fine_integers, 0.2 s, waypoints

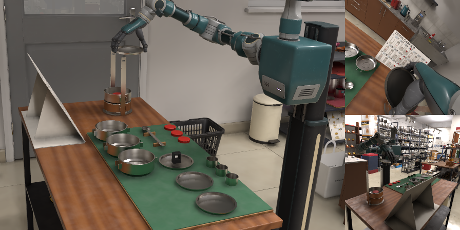R 476 -477 317, 1 -1 -100, 100 -3 1, 96, tips 15 -17 120, 20 115 118, 4 116 119, -12 113 118, -28 110 98. Base. Camera 1129 1317 737, -41 -85 -34, -91 41 5
47644,-47708,31672,22432,21814,72,9600,1515,-1711,11959,2049,11467,11803,435,11563,11948,-1246,11301,11761,-2794,10973,9836,0,0,0

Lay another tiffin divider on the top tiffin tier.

47786,-53458,31777,22849,21269,48,9600,1434,-119,12369,1919,10588,12104,483,11000,12125,-1165,10973,11863,-2805,11022,9818,2,-9,0
